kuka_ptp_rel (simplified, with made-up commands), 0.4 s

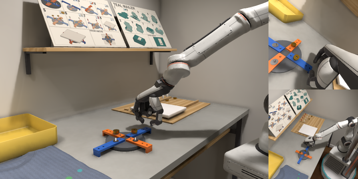R joints -47 0 126 -52 34 59, 456 340 39, 0 -1 -100, 97 23 0, 18, tips 24 39 155, 24 95 157, 9 62 105, -14 57 93, -30 55 85. Torso joints 368. Base. Camera -263 913 358, 81 -56 -18, -57 -82 0

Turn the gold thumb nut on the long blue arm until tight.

PTP_REL {A1 -6.40, A2 3.10, A3 -7.74, A4 -0.20, A5 8.26, A6 -0.52}
GRIP(15.6)
SET_thumb({thumb_x -0.1, thumb_y 2.9, thumb_z -1.5})
SET_index({index_x -0.2, index_y -3.0, index_z -1.4})
SET_ring({ring_x 0.2, ring_y -0.1, ring_z -0.1})
